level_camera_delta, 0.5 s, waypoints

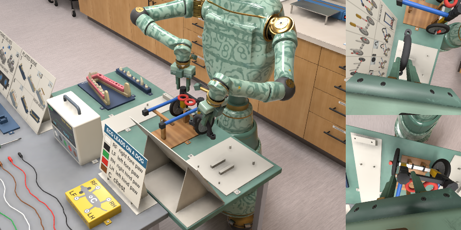R 32 1013 1727, 0 100 0, 89 0 -46, 40. L 116 943 1341, -20 95 26, 79 0 62, 17. Base. Camera 1202, -1 56 83, 100 2 0

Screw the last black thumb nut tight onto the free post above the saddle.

R499500501500442500460 L500500500500500500483 B500500500
